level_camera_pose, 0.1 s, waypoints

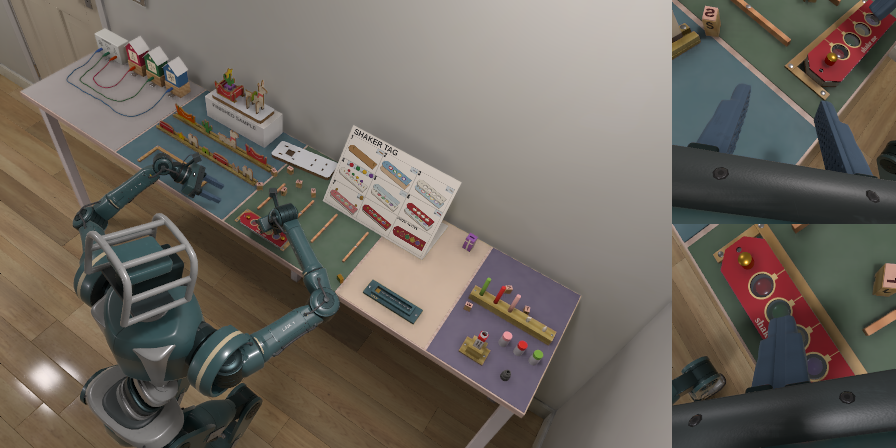R -117 1460 1178, -32 82 48, 83 0 55, 0. L -292 1443 1292, 82 58 -2, -3 0 -100, 55. Base. Camera 1518, 6 77 63, 100 -8 0
R471865545468582548583500555000 L427861573582558498497500400055 B500500500

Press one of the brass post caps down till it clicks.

R463865550480592533586500551000
